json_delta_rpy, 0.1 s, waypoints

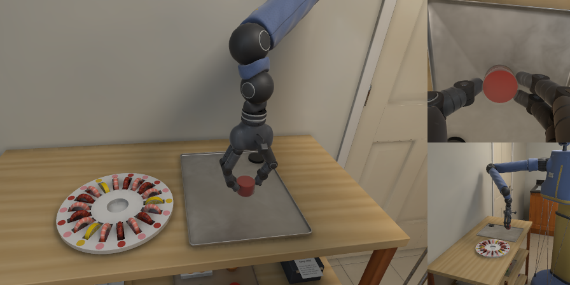R 531 -231 94, 0 1 -100, 80 60 0, 45, tips 0 -34 176, 15 34 178, -15 33 178. Base. Camera 343 381 567, 37 -79 -49, -89 -45 3

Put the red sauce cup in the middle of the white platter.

{"arm": {"position": {"x": 48.9, "y": 29.9, "z": 5.4}, "rotation": {"roll": -0.1, "pitch": -0.3, "yaw": 0.5}, "grip": 0.20, "thumb": {"thumb_x": 0.0, "thumb_y": 8.5, "thumb_z": -2.2}, "index": {"index_x": 0.0, "index_y": -7.5, "index_z": -1.4}, "middle": {"middle_x": 0.0, "middle_y": -6.4, "middle_z": -1.2}}}
